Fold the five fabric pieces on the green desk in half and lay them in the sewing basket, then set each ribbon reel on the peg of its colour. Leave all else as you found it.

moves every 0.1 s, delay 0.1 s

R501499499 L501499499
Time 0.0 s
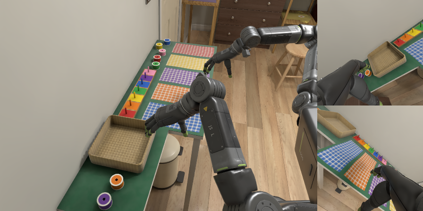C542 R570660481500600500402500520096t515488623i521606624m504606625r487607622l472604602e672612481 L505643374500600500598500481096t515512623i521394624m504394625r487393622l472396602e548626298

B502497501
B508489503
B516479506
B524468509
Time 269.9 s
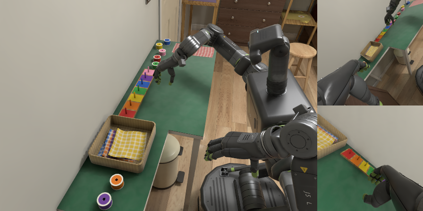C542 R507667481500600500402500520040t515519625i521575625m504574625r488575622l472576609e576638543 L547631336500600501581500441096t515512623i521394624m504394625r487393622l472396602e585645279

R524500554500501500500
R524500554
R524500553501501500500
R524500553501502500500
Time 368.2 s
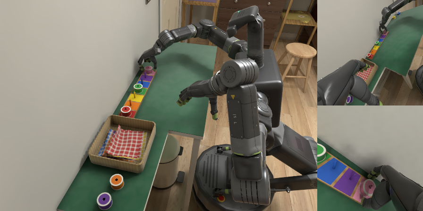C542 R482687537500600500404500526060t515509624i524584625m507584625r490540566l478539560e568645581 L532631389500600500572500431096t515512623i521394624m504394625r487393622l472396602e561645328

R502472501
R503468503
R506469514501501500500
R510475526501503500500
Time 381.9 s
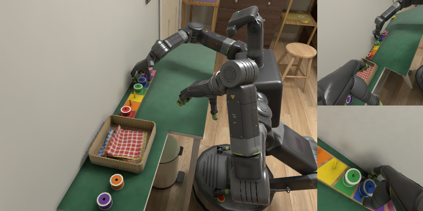C542 R474687507500600500404500526057t515510624i524582625m507582625r490542559l478541554e549642562 L532631389500600501572500431096t515512623i521394624m504394625r487393622l472396602e561645328

Rr500500504l500500503
Rr500500502l500500502
Rr500500502l500500502
hold
Rr500499501
R501498501t500499500i500502500m500502500r500499501
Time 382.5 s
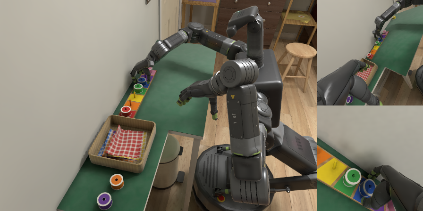C542 R474687507500600500404500526058t515510624i524583625m507583625r490541565l478539559e549642562 L532631389500600501572500431096t515512623i521394624m504394625r487393622l472396602e561645328

R502491501r500499501
R502483501
R502474501e501485497
R503469503
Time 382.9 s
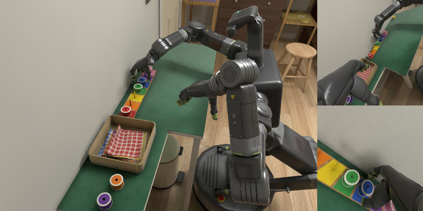C542 R474683507500600500404500526060t515509624i524585625m507585625r490540566l478539559e549641562 L532631389500600501572500431096t515512623i521394624m504394625r487393622l472396602e561645328

R505468510500502501500
R508474520500504501500
R510484529500509501500
R512492535500512501500
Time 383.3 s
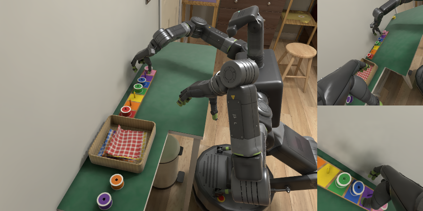C542 R477672513499600500405499532061t515509624i524585625m507585625r490540566l478539559e553635565 L532631389500600501572500431096t515512623i521394624m504394625r487393622l472396602e561645328

R514498538500513502500e518499519
R514499541500513502500e520500520
R514500541500513502500e521502520
R514499542500514502500e520503518
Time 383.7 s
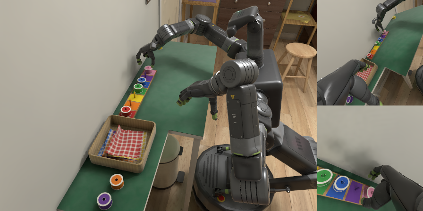C542 R481671527496600500411497546061t515509624i524585625m507585625r490540566l478539559e559635571 L532631389500600501572500431096t515512623i521394624m504394625r487393622l472396602e561645328

R515500542500513502500e521504518
R514500542500513502500e520504516
R514500542500513501500e521502515
R514499542500513502500
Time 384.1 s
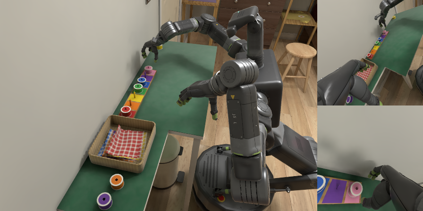C542 R486672543494600501422495562061t515509624i524585625m507585625r490540566l478539559e567637579 L532631389500600501572500431096t515512623i521394624m504394625r487393622l472396602e561645328

R515499541500513502500
R515501541500513502500
R513500541500513502500
R513500542500513502500
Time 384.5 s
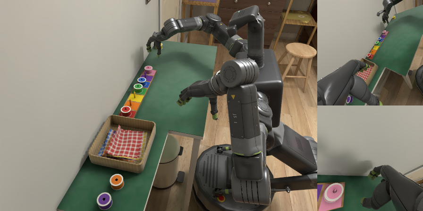C542 R492672562491600502436493576061t515509624i524585625m507585625r490540566l478539559e578639585 L532631389500600500572500431096t515512623i521394624m504394625r487393622l472396602e561645328

R512500542500513501500e517501508
R510501542500511501500
R508501542499509501500
R507503543499508501500
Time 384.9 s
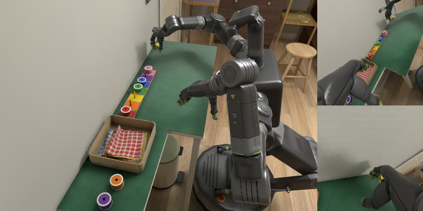C542 R495673578490599502448492585061t515509624i524585625m507585625r490540566l478539559e585640589 L532631389500600500572500431096t515512623i521394624m504394625r487393622l472396602e561645328

R506502544500508501500
R505502543500508502500
R506502543500509502500
R506502542499509501500e509502503
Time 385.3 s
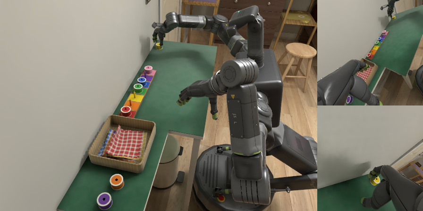C542 R497674596488599503458493591061t515509624i524585625m507585625r490540566l478539559e589643591 L532631389500600500572500431096t515512623i521394624m504394625r487393622l472396602e561645328

R506502543500508501500e506501502
R505502542500508502500e505502502
R504508539500508502500e503503501 Le501499500
R504516535500507501500
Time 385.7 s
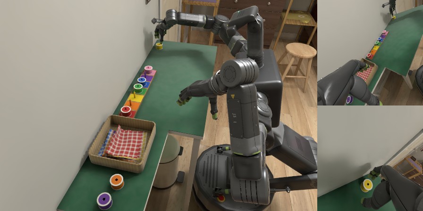C542 R499676613487599503469493595061t515509624i524585625m507585625r490540566l478539559e591644591 L532631389500600500572500431096t515512623i521394624m504394625r487393622l472396602e560645328

R502523523500505501500
R501529512
R499527504
R499521501
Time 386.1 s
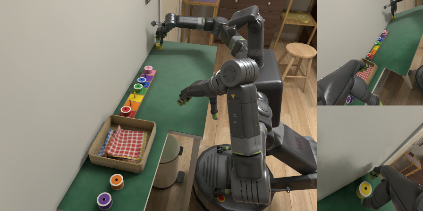C542 R499687619487599503473493596061t515509624i524585625m507585625r490540566l478539559e591647592 L532631389500600500572500431096t515512623i521394624m504394625r487393622l472396602e561645328

R500513499
R500507499
R501502499
hold
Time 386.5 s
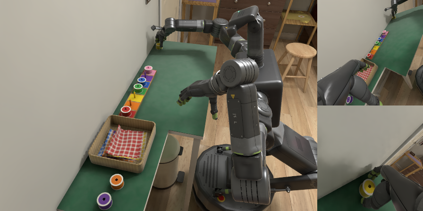C542 R498691619486599504473493596061t515509624i524585625m507585625r490540566l478539559e592649592 L532631389500600500572500431096t515512623i521394624m504394625r487393622l472396602e561645328

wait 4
R500498499
hold
hold
hold
Rt500503500i500497500m500497500
Rt500505500i500495500m500495500
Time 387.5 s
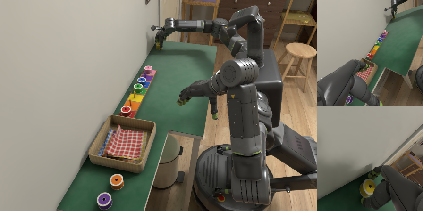C542 R498691619486599504473493596060t515510624i524584625m507585625r490540566l478539559e591649592 L532631389500600500572500431096t515512623i521394624m504394625r487393622l472396602e561645328

Rt500505500i500495500m500495500
Rt500504500i500495500m500495500
Rt500504500i500495500m500495500
Rt500504500i500495500m500495500
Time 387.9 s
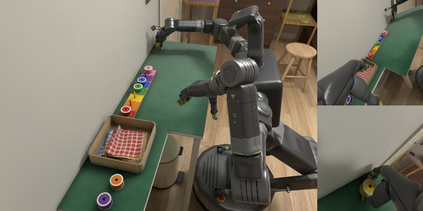C542 R498691619486599504473493596048t515515624i524578625m507579625r490540566l478539559e591649592 L532631389500600500572500431096t515512623i521394624m504394625r487393622l472396602e561645328

Rt500504500i500495500m500495500
Rt499500500i500495500m500495500
Rt500502500i500499500m500499500
Rt500508499i499498499m499498499r500500499l501500499
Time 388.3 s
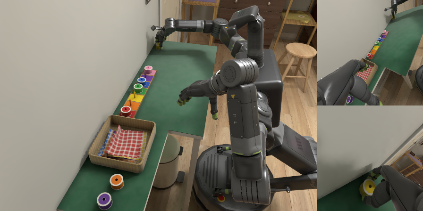C542 R498691619486599504473493596043t515515625i524573626m507574626r490540566l478539559e591649592 L532631389500600500572500431096t515512623i521394624m504394625r487393622l472396602e561645328

Rt501513498i499497499m499497499r500500497l501500497
Rt501513498i499496499m500496498
Rt501512498i500494499m500494498r500500497l501500497
Ri500493499r500500497
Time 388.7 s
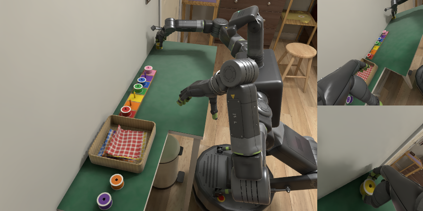C542 R498691619486599504473493596041t515518624i523574625m506575625r490540563l479540556e591649592 L532631389500600500572500431096t515512623i521394624m504394625r487393622l472396602e561645328

Rl500500498
Rr500500497l500500498
hold
Rm500494499r500501497l500501498
R501494499
R502487499
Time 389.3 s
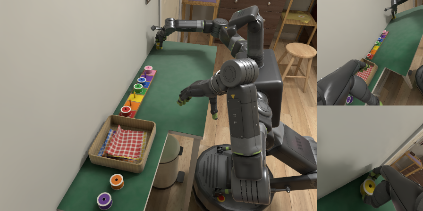C542 R498691619486599504473493596041t515518624i524573625m506574625r490540558l479540553e591648592 L532631389500600500572500431096t515512623i521394624m504394625r487393622l472396602e561645328

R502477499r499501499l500501499
R503469499
R502462496e498486498
R502459491i499494499r500502499
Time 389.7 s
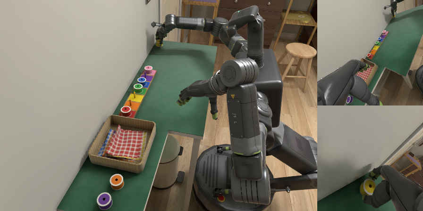C542 R499681619486599504473493596041t515518624i524573625m506574625r490541557l478541552e591645592 L532631389500600500572500431096t515512623i521394624m504394625r487393622l472396602e561645328

R500464481500497500500
R499477469500493499500
R496489460500489499500
R495495456500489500500
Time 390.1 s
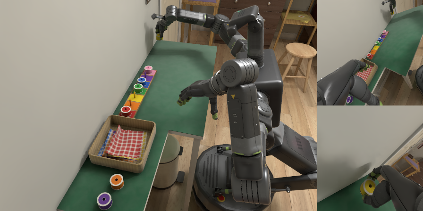C542 R499670610487599503468493594041t515518624i524573625m506574625r490543556l478541551e591642591 L532631389500600500572500431096t515512623i521394624m504394625r487393622l472396602e561645328

R495497454500489500500e498497499
R496498454500490500500e496495498
R495498454499490500500
R495498454499490500500
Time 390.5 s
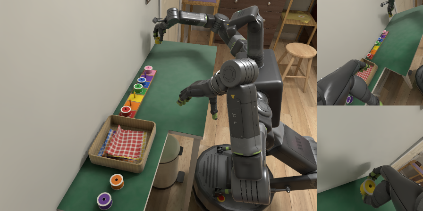C542 R496669592486599501454492589041t515518624i524573625m506574625r490543556l478541551e589641590 L532631389500600500572500431096t515512623i521394624m504394625r487393622l472396602e561645328

R495498455499490500500
R495498454500490500500
R495498455500490500500e487493494
R494498455500490500500
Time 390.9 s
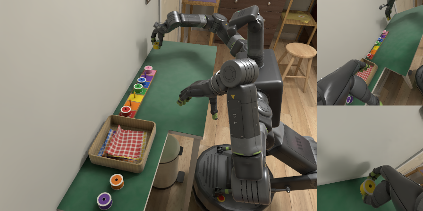C542 R494669573486599499442493581041t515518624i524573625m506574625r490543556l478541551e584640588 L532631389500600500572500431096t515512623i521394624m504394625r487393622l472396602e561645328

R493498455500490500500
R491499455499490500500
R489499456499490500500
R488499456500491500500
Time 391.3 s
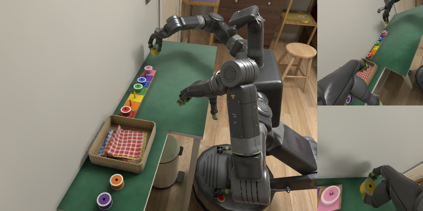C542 R491669555486599497432493573041t515518624i524573625m506574625r490543556l478541551e576638584 L532631389500600500572500431096t515512623i521394624m504394625r487393622l472396602e561645328

R488499457500491500500e475494484
R487499456500491500500e476492483
R487498457499491500500
R487499456499491500500
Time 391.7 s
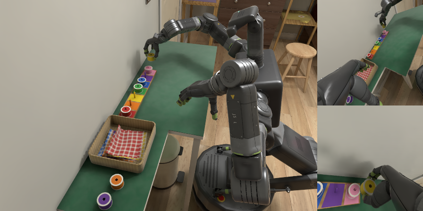C542 R486669540487599496424493565041t515518624i524573625m506574625r490543556l478541551e569636580 L532631389500600500572500431096t515512623i521394624m504394625r487393622l472396602e561645328

R487499458500491501500
R487499457500491501500
R487498457500491501500e477496477
R488499457499491500500e477494474
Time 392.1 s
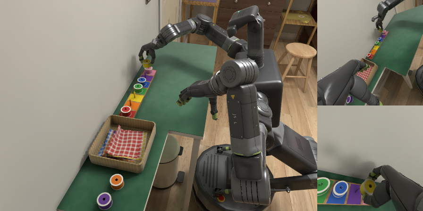C542 R481669523487599494417493555041t515518624i524573625m506574625r490543556l478541551e559635571 L532631389500600500572500431096t515512623i521394624m504394625r487393622l472396602e561645328

R488499457500491500500
R488499458500491500500
R487499458500491501500
R487499457499491501500
